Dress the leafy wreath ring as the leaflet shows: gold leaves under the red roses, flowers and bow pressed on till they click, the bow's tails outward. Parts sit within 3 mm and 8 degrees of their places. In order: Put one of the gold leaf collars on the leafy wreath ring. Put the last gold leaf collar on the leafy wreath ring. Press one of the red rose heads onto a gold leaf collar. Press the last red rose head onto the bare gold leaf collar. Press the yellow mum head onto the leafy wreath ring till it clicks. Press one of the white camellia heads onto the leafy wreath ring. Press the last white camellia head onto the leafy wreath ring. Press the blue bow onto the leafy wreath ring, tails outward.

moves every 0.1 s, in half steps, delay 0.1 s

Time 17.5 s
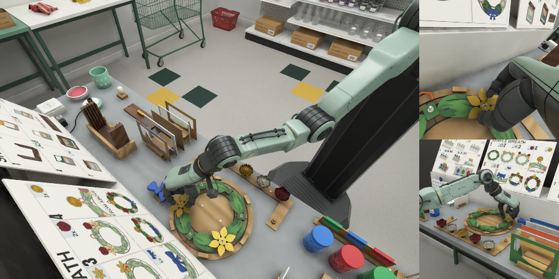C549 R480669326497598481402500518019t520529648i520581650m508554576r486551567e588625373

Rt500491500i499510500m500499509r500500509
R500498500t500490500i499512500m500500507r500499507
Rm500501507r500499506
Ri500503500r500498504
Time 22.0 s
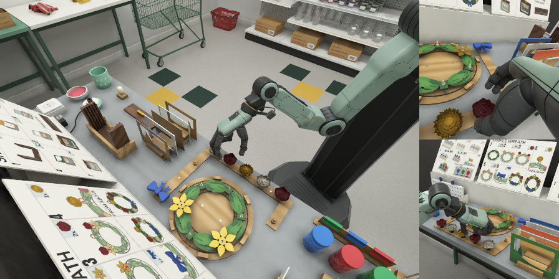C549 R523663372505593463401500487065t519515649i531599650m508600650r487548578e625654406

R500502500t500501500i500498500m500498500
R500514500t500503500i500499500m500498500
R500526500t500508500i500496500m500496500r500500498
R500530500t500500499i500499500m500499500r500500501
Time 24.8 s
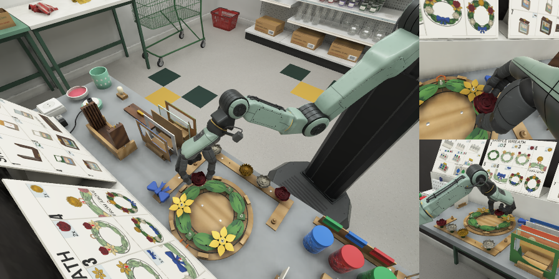C549 R492654339506593464401501486046t520523649i531588650m508588650r487551567e596637391

R441512440
R453522453
R473526473
R491526491
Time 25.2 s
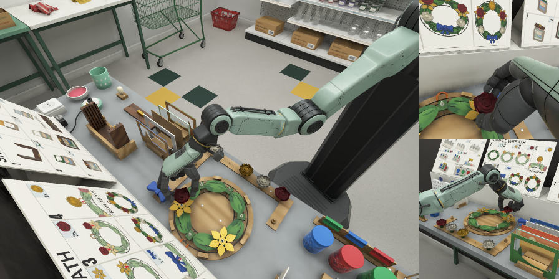C549 R481657326506593464401501486046t520523649i531588650m508588650r487551567e586627383

R500518500
hold
hold
hold
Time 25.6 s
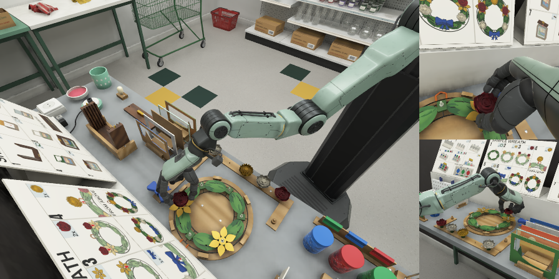C549 R480660326505593464401500487046t520523649i531588650m508588650r487551567e586627383

R498502500t501518497m500492498r500501500
R498506500
R498510500t502529493i499486497m499486496r500500501
R498512500t504543486i498478495m499479493
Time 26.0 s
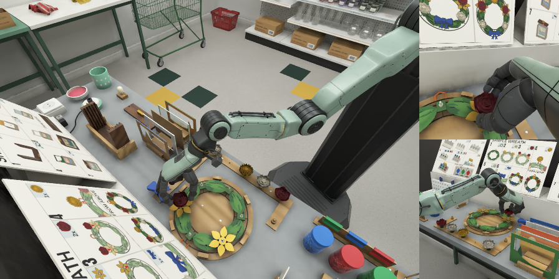C549 R480661326505593463401500487046t519523649i531588650m508588650r487551567e586627383

R500512500t505545484i498478494
R500510500t505546484i497476494m499477492r500501500
R500510500
R500510500
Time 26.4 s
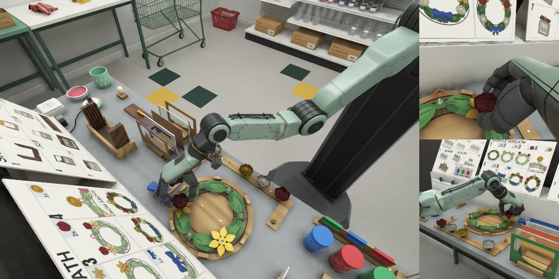C549 R480663326505593463401500487044t519524649i531587650m507588650r487551568e586627383

R500512502
R500514502
R500518500
R500522500
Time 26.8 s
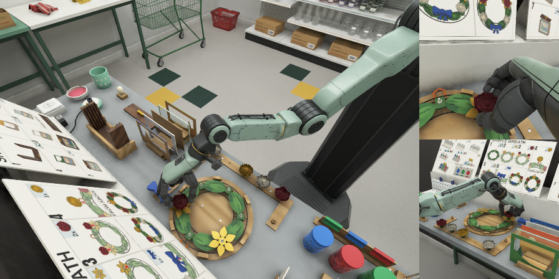C549 R480664326505593463401500487044t520524649i531587650m507587650r487552568e586627383

R500526500
R500532500
R500536500
R500538500
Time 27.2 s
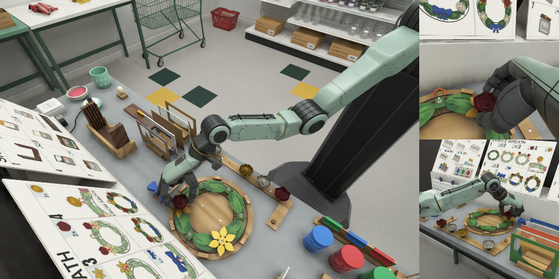C549 R480665326504593463401499487044t521524649i532587650m507586649r487552568e586627383

R500544500502502498500
R500548498
R494506497500500500500
hold
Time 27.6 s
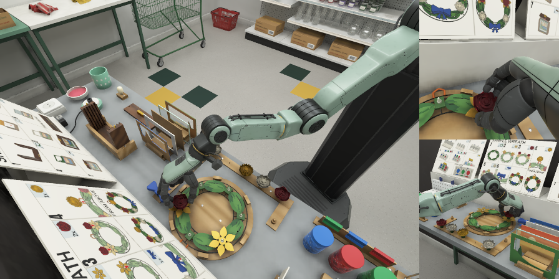C549 R480665326504592462401499487043t522525649i532588650m507586649r487552568e586627383

hold
hold
hold
hold
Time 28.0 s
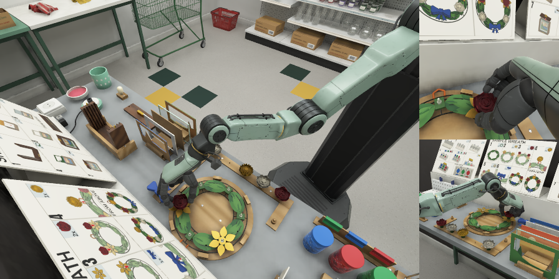C549 R479665326505592462401500487043t522523649i531586650m506584649r487552568e586627383

R496506498t501532492i498485497m501487496
R498504498t500508499i499496499m500497499
Rt500499500i500501500m500501500
R498502498
R498502498i500501500m500501500
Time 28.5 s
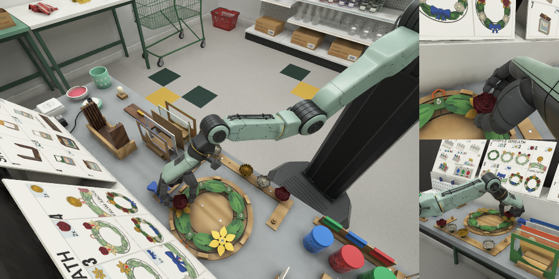C549 R479665326504592462401499487047t522520649i532587650m506585650r487552568e586628383

Rt500501500i500501500m500501500
Rt500498500i500504500m500504500
Rt499496500i500507500m501509500r500498504
Rt498494499i499509500m501511500r500499506
R500496500t498500500i499502500m502503500r500499506
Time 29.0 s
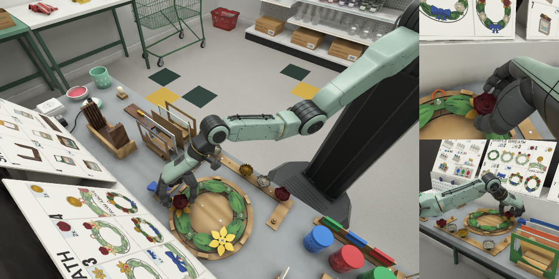C549 R479665326504593462401499487054t522518649i532591650m506590650r487551569e586628383

R502482500t498499500i499502500m501503500r500499506
R514472501t499497500i500504500m501504500r500498505
R543474504i500506500m500506500r500498505
R573482508502500498500
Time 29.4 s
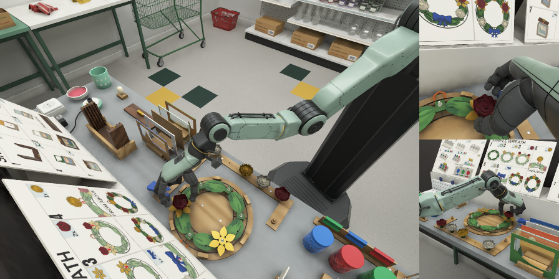C549 R480661326504593462401499487063t520515649i531596650m508597650r487549577e587628383

R594490510
R606498509
R611506506m500491500
R605500507m500497500
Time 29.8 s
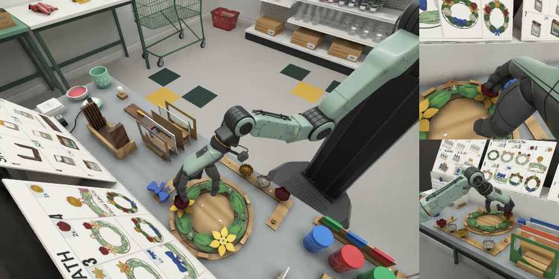C549 R495658328503593463401498488072t519512648i531601650m508605650r487548580e601640386

R606498509m500499500
R606498511m500501500
R606498511
R606498511502498496500
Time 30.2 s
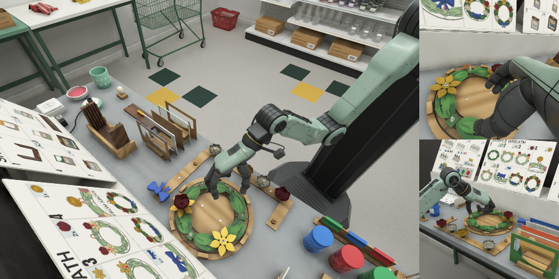C549 R522658330503593463401498488070t519512648i531601650m508600650r487548580e618650390

R606498509
R606498509
R606498511
R602502509502498498500
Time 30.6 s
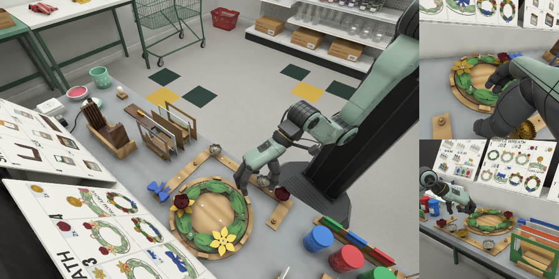C549 R545657333504593463401499488070t519512648i531601650m508601650r487548580e634655396

R589514509
R569526507
R536530502
R510526501
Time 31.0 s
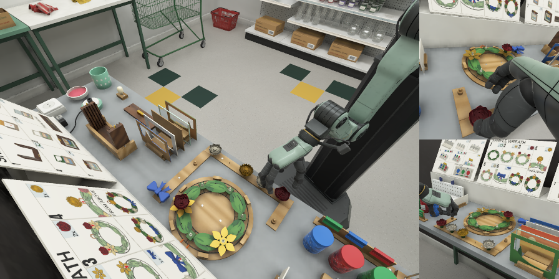C549 R565659335504593464401499487070t519512648i531601650m508601650r487548580e649658403

hold
hold
hold
R502514500t500502500m500499500
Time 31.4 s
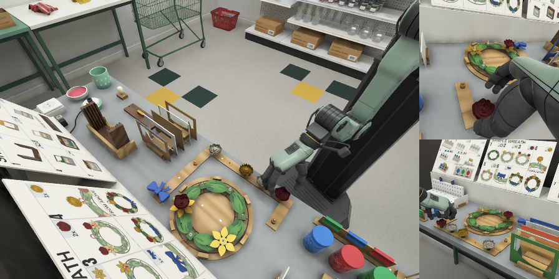C549 R566663335505593464401500487070t519512648i531601650m508601650r487548580e652658405

R504528500t500501500m501500500
R504532500500502500500t500505500i500498500m500498500r500500499
R502526500t500501500i500499500r500501500
R500516500t500504500i500496500m500495500r499500500
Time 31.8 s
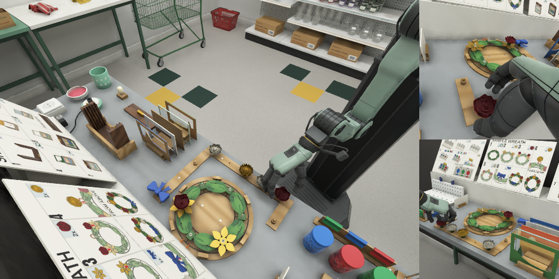C549 R566667335505593464401500487069t519513648i531601650m508600650r487548580e654658407

R500508500t500506500i500493500m500493500r500500501
Rt500510500i500490500m500490500
Rt500511500i500489500m500489500
Rt500510500i500489500m500489500
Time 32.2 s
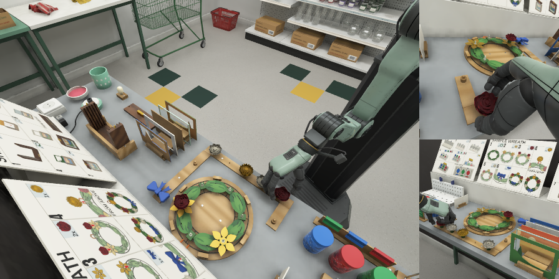C549 R566670335505593464401500488054t520520649i531593650m508593650r487548580e656658407

Rt500499500i500499500m500499500
Rt500506499i499498499m500497498r500500498
R500498500t501513497i499496498m500495497r500500496
R500494500t501515497i499494498m500494497
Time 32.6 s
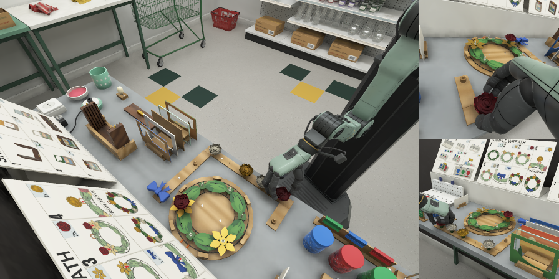C549 R566670335504593464401500488049t519521649i531589650m508589650r487548580e656658407

R500484500t501516497i500492499m500491498r500500496
R500472500r500500497
R496452496r500500497
R485434490r500500497
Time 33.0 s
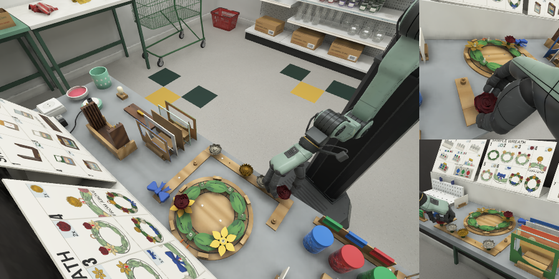C549 R567666335504593464401500488046t520523648i531588650m508589650r487548575e654658406

R461444472
R437464456r500501497
R422484446
R417494442r500501497
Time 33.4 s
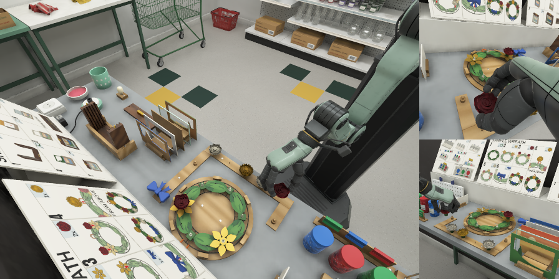C549 R561655331504593464401500488046t520523648i531588650m508589650r487548572e640657397

R415498441
R415500441r500501498
R415500441
R415500441
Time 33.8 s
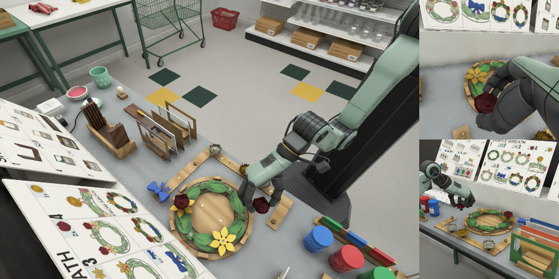C549 R542654318505593464401501487046t520523648i531588650m508589650r487550569e624651385

R417500442r499502499
R420502444
R428510449
R441520460
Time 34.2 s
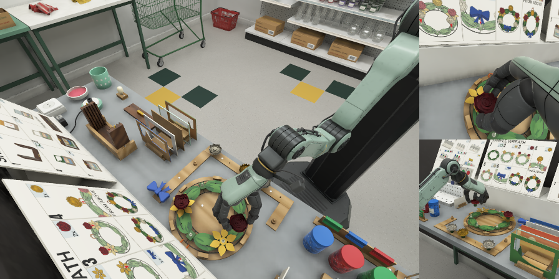C549 R524654305506593464401501487046t520523648i531588650m508589650r486551567e610642376

R467528477
R489528493
R500516500498500502500
hold
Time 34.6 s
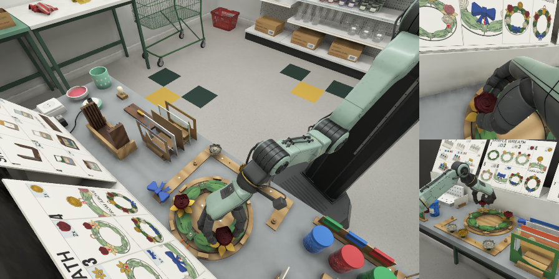C549 R513660297505593464401501487046t520523648i531588650m508589650r486552567e606638372

hold
hold
R500504500t502517497i498492498m499490497
R500508500t502518497
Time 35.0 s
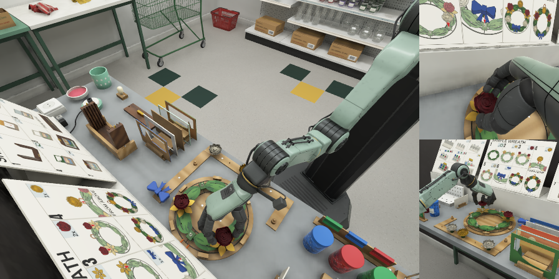C549 R514660297505593464401500487046t520523648i531588650m508589650r486552567e606639373

R500510500t503529493i498486497m499485496r501499501
R500512500t504543486i498478495m499478493
R500512500t504544485
R500512500t504545484i498477494m500477492
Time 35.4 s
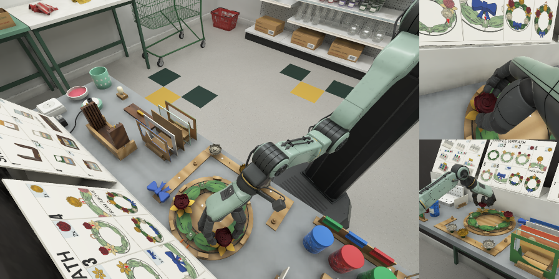C549 R513662297505593464401500487045t520524648i531587650m507588650r486551568e606639373

R500510500
R500510500r499500499
R500512498
R500514500
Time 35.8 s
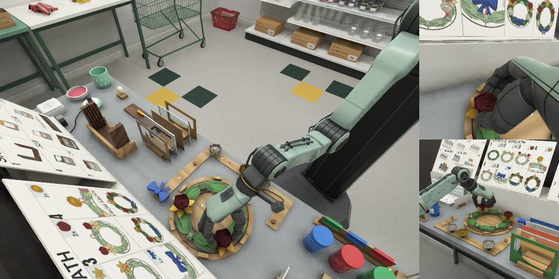C549 R513664297505593464401500487044t521524648i531587650m508588650r487551568e607640373

R500518500
R500522500
R500528500
R500532498
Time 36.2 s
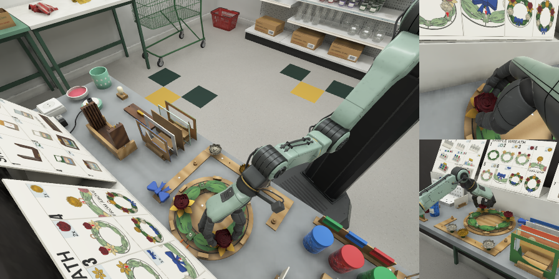C549 R513664297504593463401499487044t521524648i532587650m508588649r486551567e607640373

R500536498
R500540498
R500544498
R498506496502500500500
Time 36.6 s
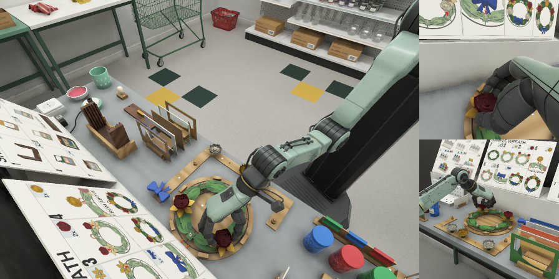C549 R513665297504593463401499487044t522524648i532587650m508587649r486551567e607640374

hold
hold
hold
hold
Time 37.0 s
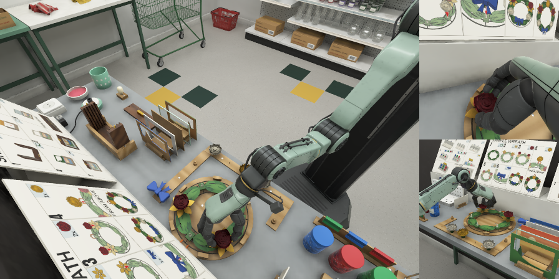C549 R513665297504593463401499487044t522524648i531587650m508587649r486551567e607640373

hold
R502506500502500498500t501530492i498485497m499485496
R504504500t500507499i500497499m500496499
R502502500t500499500i500501500m501500500
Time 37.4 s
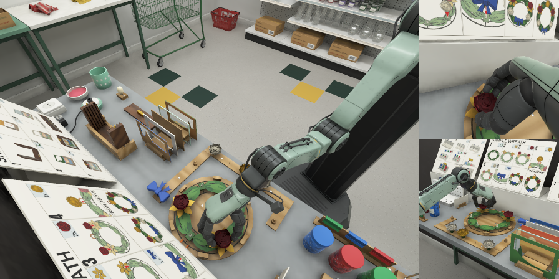C549 R513665297504593463401499487044t522524648i532587650m508587649r486551567e607640373

Rm501500500
Rt500499500m500501500
Ri500501500
R502500500t500497500i500503500m500503500
Rt499493500i499507500m500507500r500498505
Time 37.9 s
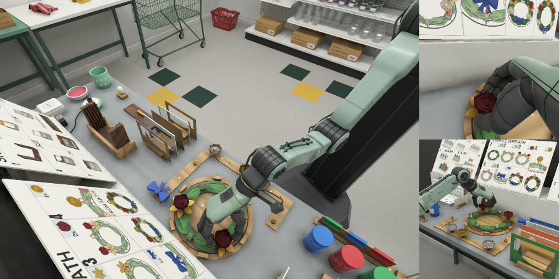C549 R513665297505593464401500487049t522521648i532589650m508590650r486551567e607640373

Rt498493500i499510500m500510500r501499506
Rt498496500i499506500m500506500r500500508
Rt498500500i499500500m500501500r500499507
R500488500t499498500i500501500m500501500r500499506
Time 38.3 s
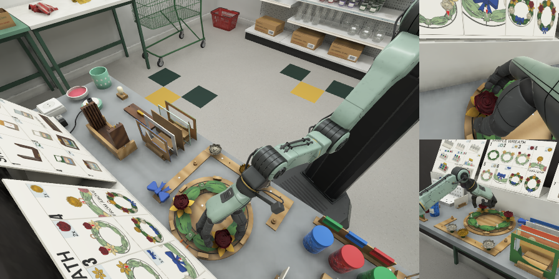C549 R514665297505593464401500487065t520515648i531598650m508599650r486550574e607640373

R500474504500502500500t499497500i500503500m500502500r501498504
R511472531500504500500
R525478564500506500500t500498500i500502500
R535484587498510500500
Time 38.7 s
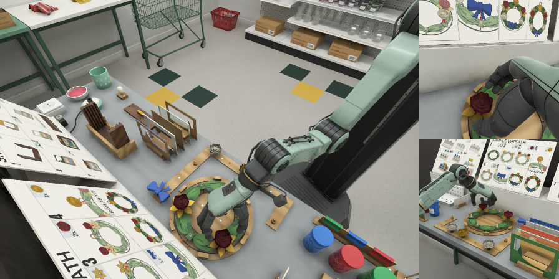C549 R514661300504593464401500488069t519513648i531600650m509600650r487548579e607640374

R540490596498512498500
R543496600500510498500
R541498600502510498500
R541498600502512498500
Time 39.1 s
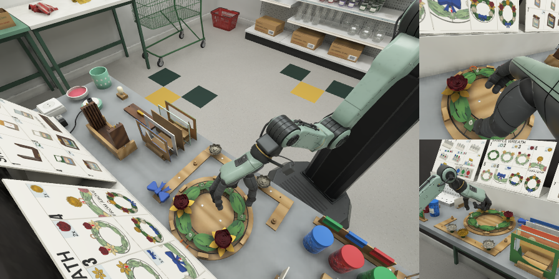C549 R524658323500593462400499497070t520512649i531601650m508601650r487548579e617648385

R541496602500512498500
R541496602500510498500
R541498600502510500500
R538508593502510500500
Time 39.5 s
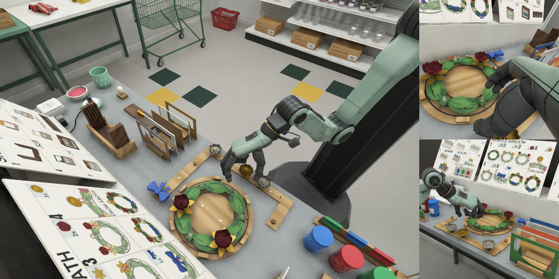C549 R532656345497592462400500506070t520512649i531601650m508601650r487548579e628654395

R532520579500510498500
R521528550
R508530519
R500520504
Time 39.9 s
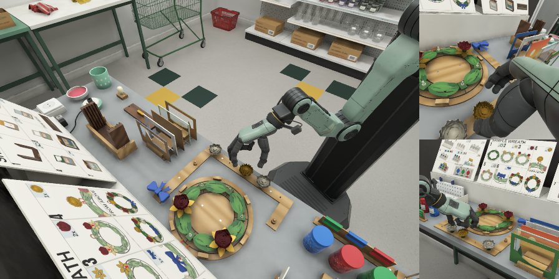C549 R538661360495592462401500512070t520512649i531601650m508601650r487548579e639657402

hold
R500502500
hold
Rt500502500i500499500m500499500
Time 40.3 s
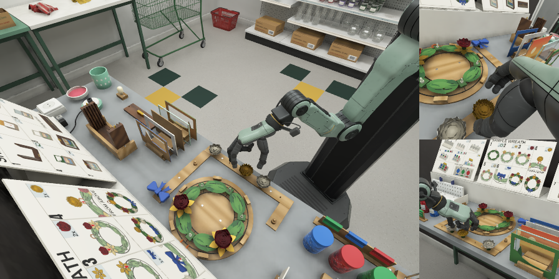C549 R538663360496592462401500512070t520512649i531601650m508601650r487548579e641657403

R500512500
R502526500502500500500t500507500i500497500m500497500r500500499
R502530500t500502500r499500500
R500528498t500504500
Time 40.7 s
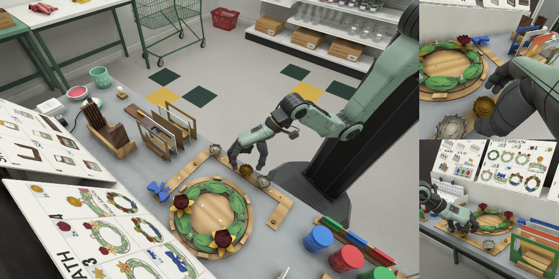C549 R538666360496593463401500512064t520516649i531599650m508599650r487548579e642657403

R500520500t500499500r500500501
Rt500503500i500496500m500496500
R500502500t500506500i500493500m500493500
Rt500510500i500490500m500490500
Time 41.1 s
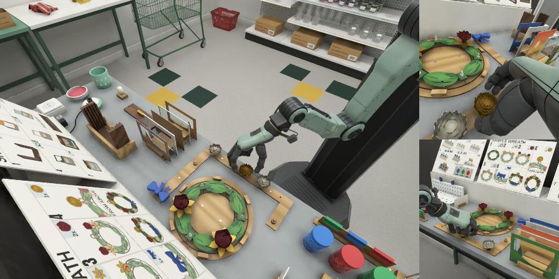C549 R538670360496593463401500512059t520517649i531596650m508596650r487548580e644658404

Rt500511500i500489500m500489500
Rt500505500i500489500m500490500
Rt500503499i500499499m500499499r500500499
R502496500t501511498i499498499m499498498r500500497
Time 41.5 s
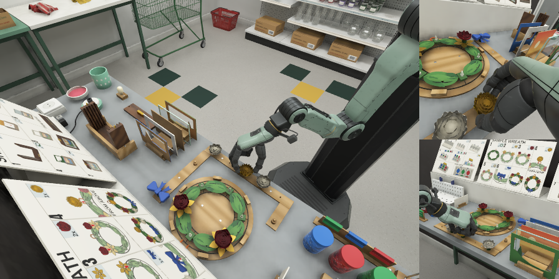C549 R538670360496593463401500512047t520522649i531588651m509588651r487548580e644658404

R502494500t502517497i499497499m499497498r500500496
R500484500t501515497i499495499
R500474500t501515497i499491498m500492498r500500496
R496454496i499490498
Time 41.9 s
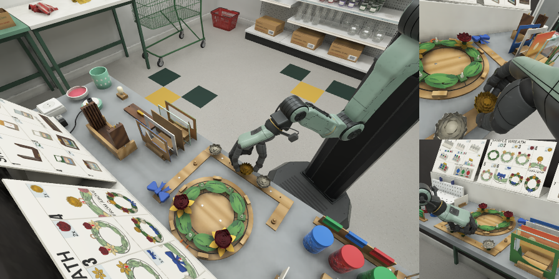C549 R538668360496593463401500512046t520524648i531590650m508589650r487548576e643658404

R491436489r500500497
R472442467r500501497
R452462445
R438482430r500501497
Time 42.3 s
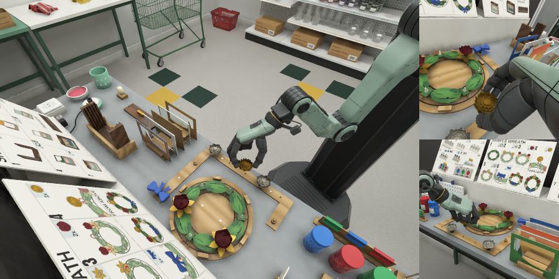C549 R534655355495593463401500512046t520524648i531589650m508588650r487549572e634656400

R433494423
R433498423r500501497
R433498423
R433500423
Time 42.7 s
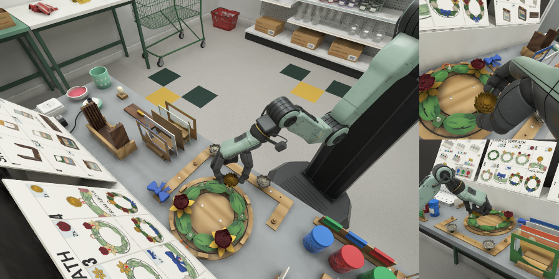C549 R521654340496593463401501512046t520524648i531589650m508588650r487550569e619650391

R433500423r499502499
R433500423
R433500423
R433500423
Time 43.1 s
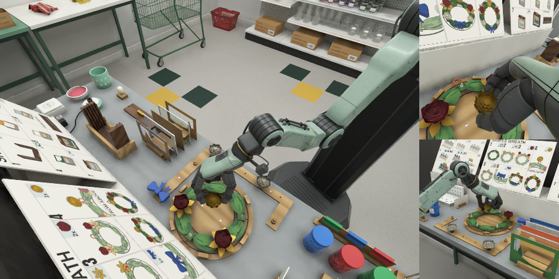C549 R505654320497593463401501511046t520524648i531589650m508588650r486552567e606642381

R436500424
R443510434
R454520447
R473526469
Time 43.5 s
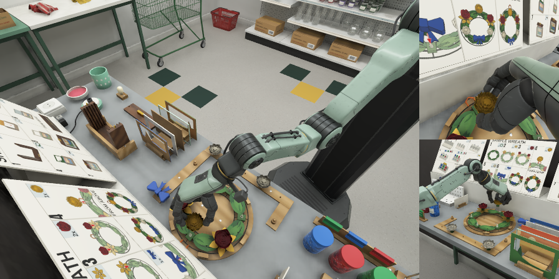C549 R492656304497593463401501511046t520524648i531589650m508588650r486552567e595630370

R489526491
R498518500
R500508502
hold
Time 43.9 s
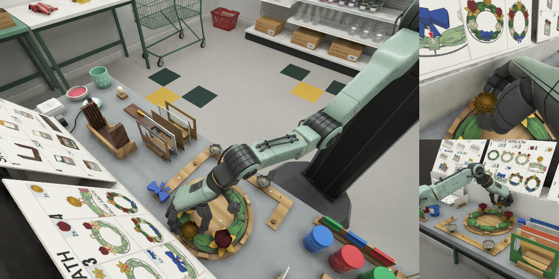C549 R489660302496593463401501512046t520524648i531589650m508588650r486552567e593627368

hold
Rt500517497m500492498
R502504500t500518497i499490499m500491498
R502508498t501522495i499488498m500489497
R502512498t503536490i498482496m500483495r500499501
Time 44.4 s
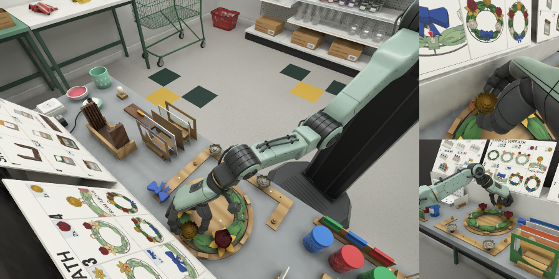C549 R489660302496593463401500512046t519524648i531589650m508588650r486552567e593627368

R500512500t504544485i498477494m499479493
R500512500
R500512500t505545484i497476494m499478492r500501500
R502512500
